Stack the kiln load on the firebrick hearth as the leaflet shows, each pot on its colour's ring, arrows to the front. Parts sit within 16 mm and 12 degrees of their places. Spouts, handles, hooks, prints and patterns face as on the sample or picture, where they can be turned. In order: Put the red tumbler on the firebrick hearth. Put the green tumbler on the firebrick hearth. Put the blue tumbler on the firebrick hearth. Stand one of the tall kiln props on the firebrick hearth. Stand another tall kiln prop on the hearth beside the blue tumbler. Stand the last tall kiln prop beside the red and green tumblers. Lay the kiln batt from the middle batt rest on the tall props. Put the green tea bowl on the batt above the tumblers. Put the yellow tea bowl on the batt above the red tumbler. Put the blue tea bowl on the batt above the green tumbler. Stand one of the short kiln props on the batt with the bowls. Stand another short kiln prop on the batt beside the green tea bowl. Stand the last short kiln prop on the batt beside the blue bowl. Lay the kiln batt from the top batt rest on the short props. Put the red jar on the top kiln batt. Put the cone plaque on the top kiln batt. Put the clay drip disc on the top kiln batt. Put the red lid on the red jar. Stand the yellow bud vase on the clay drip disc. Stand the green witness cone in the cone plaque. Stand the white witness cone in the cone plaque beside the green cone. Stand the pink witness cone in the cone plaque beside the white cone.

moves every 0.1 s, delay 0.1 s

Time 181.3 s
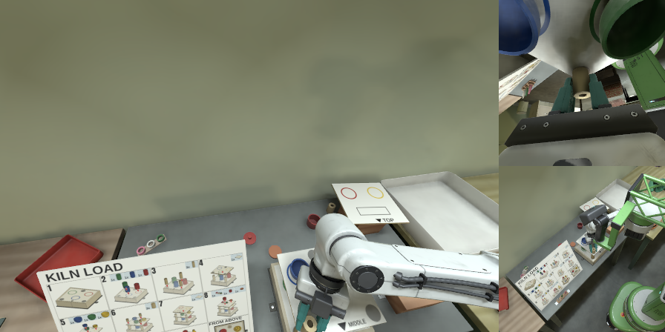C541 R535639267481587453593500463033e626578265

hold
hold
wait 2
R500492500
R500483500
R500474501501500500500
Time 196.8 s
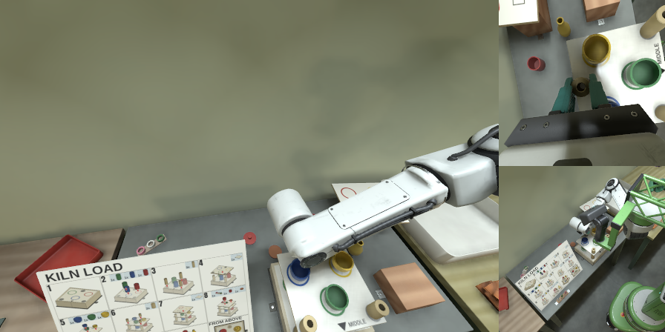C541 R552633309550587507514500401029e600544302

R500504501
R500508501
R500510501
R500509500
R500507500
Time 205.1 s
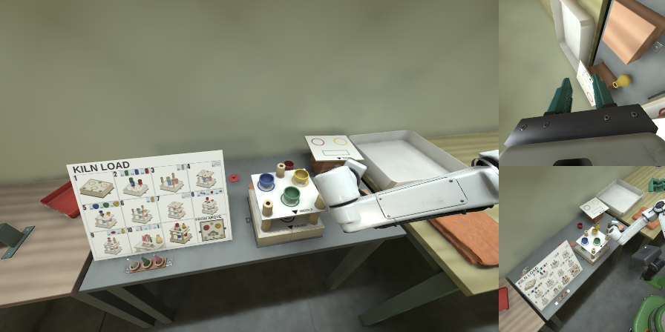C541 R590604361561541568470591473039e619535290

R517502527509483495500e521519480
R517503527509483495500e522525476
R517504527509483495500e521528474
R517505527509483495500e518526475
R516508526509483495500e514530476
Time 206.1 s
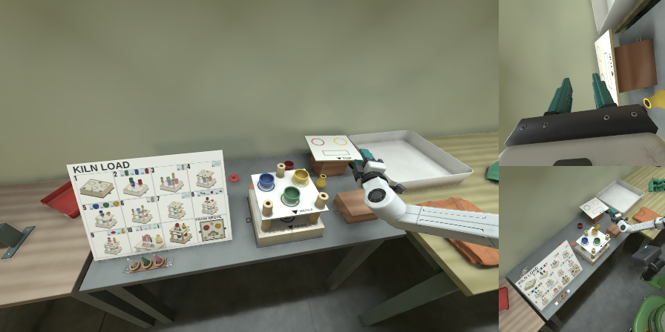C541 R608611389515505599497600495039e631563269

R509506512504491497500e495509501
R505503507502494498500
R502501503
hold
hold
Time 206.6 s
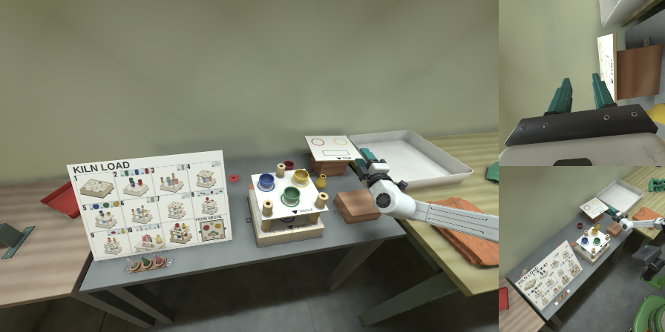C541 R611613393505501600500600499039e630566270

hold
hold
R500499500
R499498500
hold
R500499500
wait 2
R500508501e496511499
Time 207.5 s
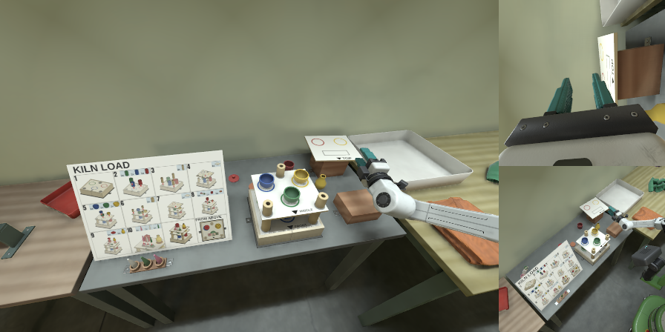C541 R610613393506501600500600499039e630565270

R500518502e492521498
R500532504501500501500e483525506
R500541507
R500537514500500500500
R501526521
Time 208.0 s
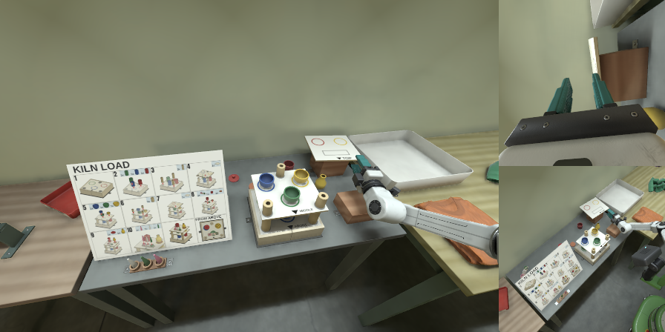C541 R610627396505500600500600500039e619577275

R502512528
R502504530
R502500524
R502500515
R502499507
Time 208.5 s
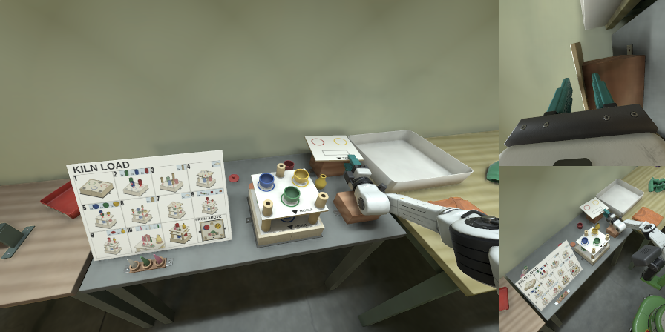C541 R611632409505499600500600501039e602580287

hold
hold
R500499500500500500462
hold
hold
hold
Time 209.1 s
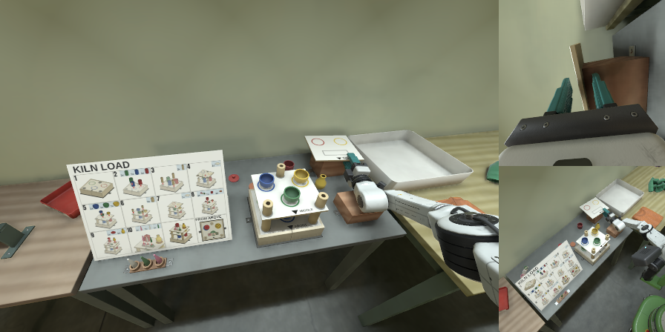C541 R611632410505500600500600500031e601580287

hold
R500500500
hold
hold
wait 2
R499501495
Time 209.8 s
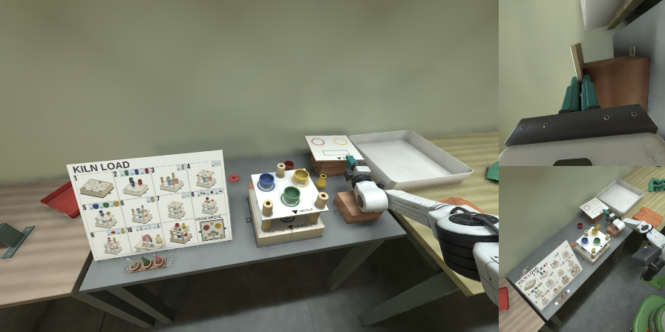C541 R612632410505500600500600500008e601580287

R499501491
R499501487
R499500485e520501484
R499500484e520502483
R499500484
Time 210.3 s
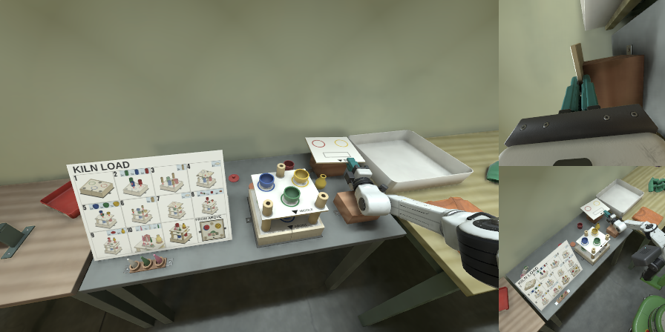C541 R611632405506500600500600500008e610580281

R499500485
R499500485
R499500487
R499500490500500500520
hold
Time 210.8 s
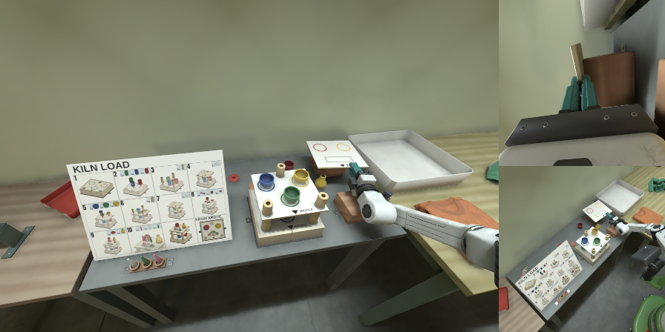C541 R611632397505500600500600500008e617580274

hold
hold
hold
hold
hold
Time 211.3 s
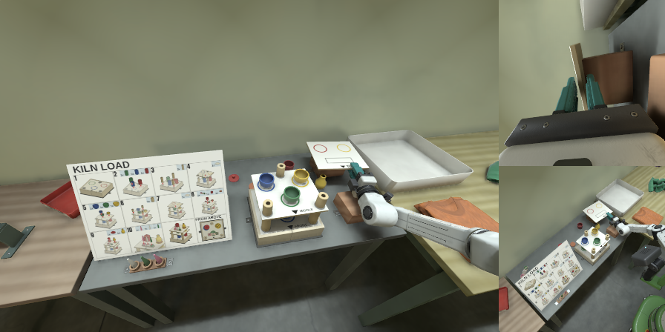C541 R611632397505500600500600500028e617580274

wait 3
R500499499
R500499500
R501500505
R501500511
R500500516
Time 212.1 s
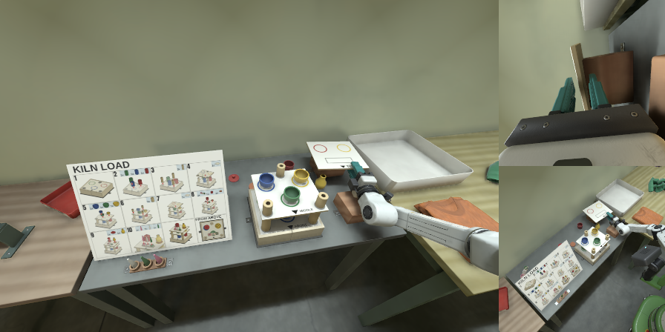C541 R611632398505500600500600500028e616580276

R501500520
R501500521
R501500520
R501500515
R501500510
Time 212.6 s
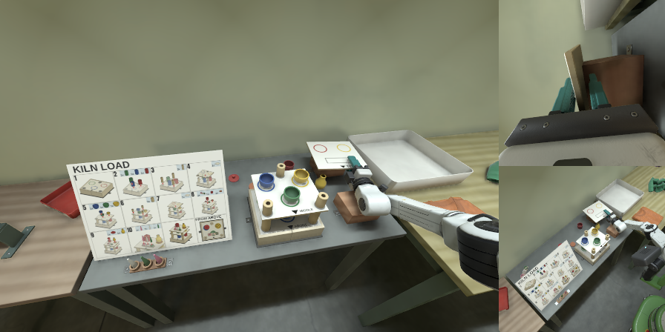C541 R611632407505499600500600501028e606580284

R501500505
hold
hold
R500499499500500500472
hold
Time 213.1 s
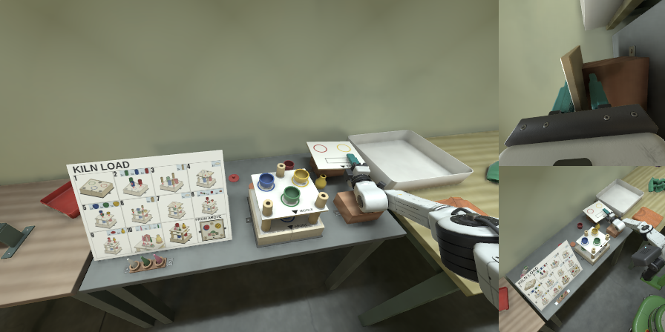C541 R611632410505500600500600500028e601581287

hold
R500500500
hold
hold
hold
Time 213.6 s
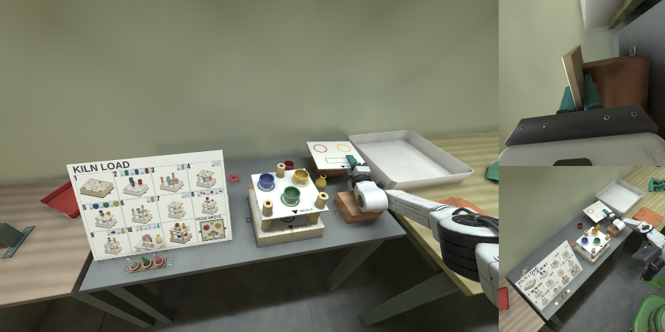C541 R611632410505500600500600500013e602581287

hold
R500499500
R500496500
R500492500
R501486500
R501481500
R501480500
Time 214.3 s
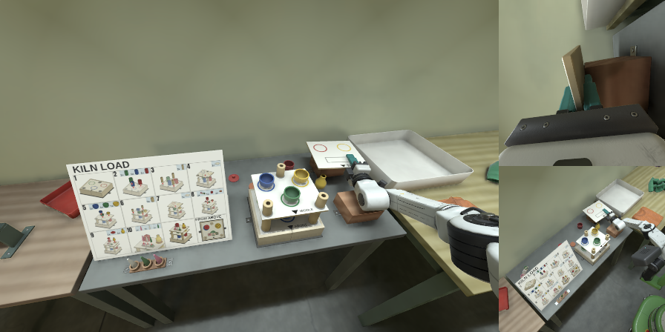C541 R611629410505501600501600499013e607577285

R499484500
R500488500
hold
R500496499
hold
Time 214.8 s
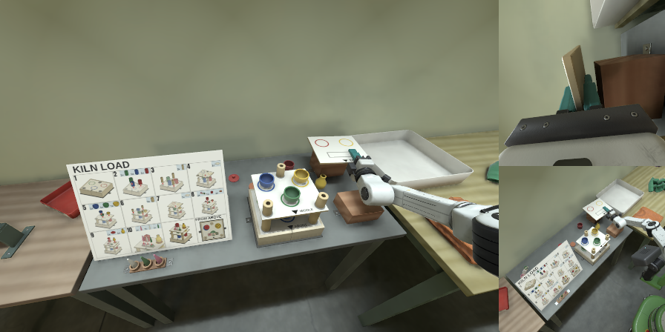C541 R611624410505501600501600499013e611575284

R500497500502500502500
R500498500
hold
hold
hold
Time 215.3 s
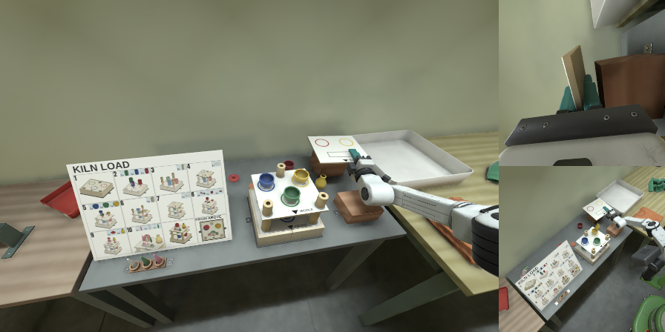C541 R611623410505500600500600500013e610575284

R500494499
R500488499502500502500
R501480500
R498475499
R492475492
R484479485
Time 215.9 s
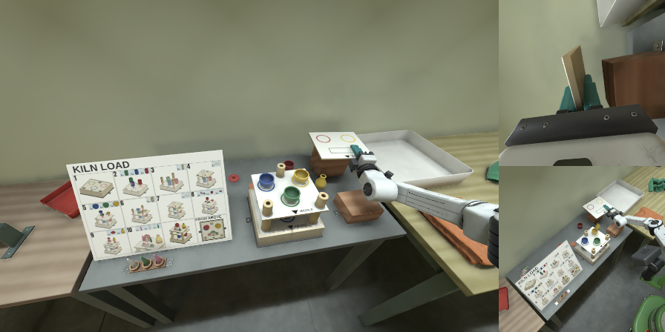C541 R611616410505500600500600500013e617572280

R477479479502498501500e521498479
R472478475e520497478
R470478473502498501500
R470478473502498501500
R470478474502498501500
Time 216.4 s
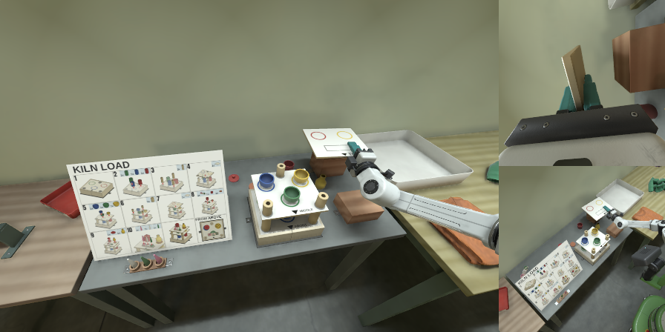C541 R598606397503500600500600500013e628571269

R470479474502498501500e511496486
R469479473502498502500e509495490
R469479473501498502500e508496490
R468482473501497501500
R468486472
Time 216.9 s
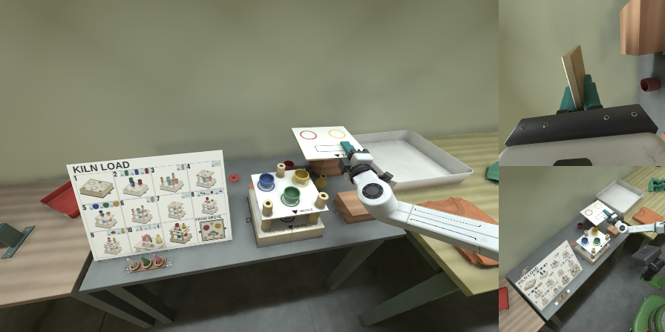C541 R582595383499501600499600499013e633569263

R467490471502498501500
R466493471502498502500e499506497
R466496470502497502500e497507499
R465498470e496510499
R466500470501498501500e493515499
